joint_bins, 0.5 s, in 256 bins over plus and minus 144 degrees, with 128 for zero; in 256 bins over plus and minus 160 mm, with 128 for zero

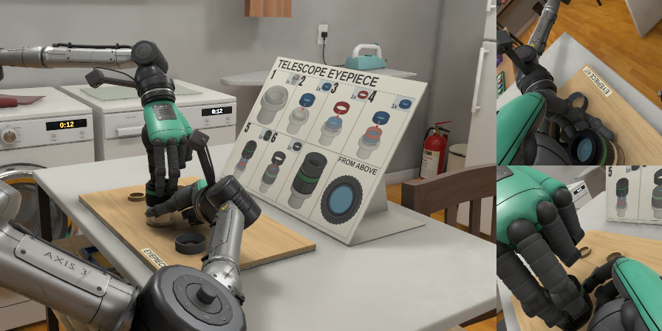R joints 60 35 -64 93 -70 38 -162, 489 78 42, -46 77 -44, 86 51 0, 25, tips 15 20 124, 15 77 125, 7 45 63, -10 43 56, -22 42 51. L joints 101 44 -91 91 123 -71 -60, 490 81 85, 0 0 -100, 21 98 0, 41, tips 16 -18 124, 24 -74 125, 7 -74 125, -10 -43 56, -22 -42 51. Torso joints 224. Camera 44 -739 398, 59 76 -29, 80 -60 3

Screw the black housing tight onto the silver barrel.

128 128 128 128 128 128 128 27 128 128 128 128 128 128 128 128 128 128 128 128 128 128 128 127 111 129 108 130 98 85 70 128 128 128 128 128 128 128 128 128 128 128 128 128 128 128 127
